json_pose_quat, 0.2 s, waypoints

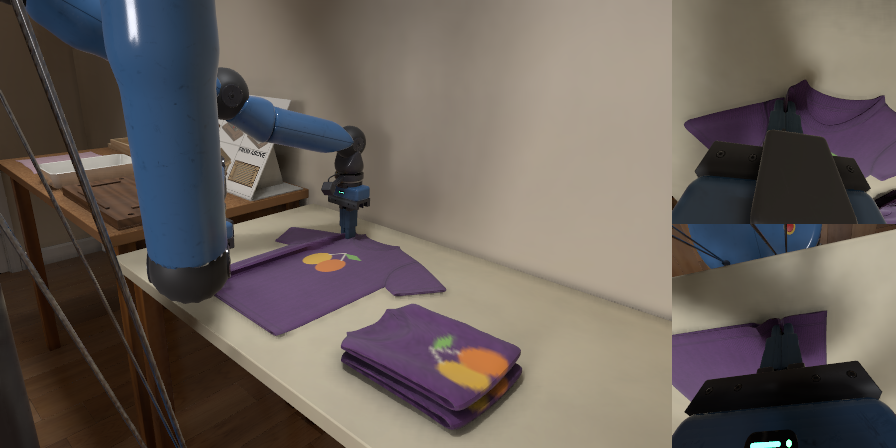R 288 82 775, 0 0 -100, 1 100 0, 4. L 669 74 775, 0 -1 -100, -1 -100 1, 4. Base. Camera -163 -684 1199, 68 65 -34, 70 -72 1
{"right": {"position": [0.288, 0.082, 0.775], "rotation": [0.001, 0.005, 1.000, 0.000], "gripper": 0.004}, "left": {"position": [0.669, 0.074, 0.775], "rotation": [0.003, 1.000, -0.004, 0.001], "gripper": 0.004}, "base": [0.000, 0.000, 0.000]}

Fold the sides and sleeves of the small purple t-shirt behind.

{"right": {"position": [0.288, 0.081, 0.796], "rotation": [-0.001, 0.010, 1.000, -0.002], "gripper": 0.003}, "left": {"position": [0.669, 0.075, 0.795], "rotation": [-0.002, 1.000, -0.008, -0.001]}}
